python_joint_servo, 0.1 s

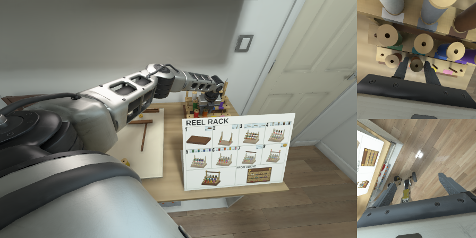R joints 99 71 -91 114 -84 96 -136, 387 -314 264, 0 0 -100, 0 -100 0, 110. L joints 83 23 -107 44 86 -65 69, 632 285 95, 19 18 -97, 70 -72 0, 40. Torso joints 471. Base. Head 40 43. Camera 104 53 549, 56 47 -68, 64 -77 0
right.servo_j([1.730, 1.237, -1.592, 1.991, -1.470, 1.668, -2.382])
right.gripper.move(0.110)
left.servo_j([1.449, 0.406, -1.876, 0.763, 1.495, -1.140, 1.209])
left.gripper.move(0.040)
torso.move(0.471)
base.move(0.000, 0.000, 0.000)
head.move(0.698, 0.751)

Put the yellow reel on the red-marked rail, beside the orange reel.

left.servo_j([1.455, 0.410, -1.875, 0.770, 1.494, -1.144, 1.211])
